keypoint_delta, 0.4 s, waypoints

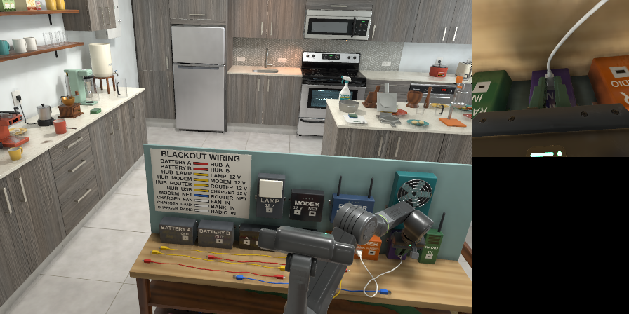R 693 929 1184, 5 90 42, -99 0 13, 12. Base. Camera 983, 1 40 92, 100 -2 0

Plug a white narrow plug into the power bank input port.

R500501500515499503485499506 B500500500
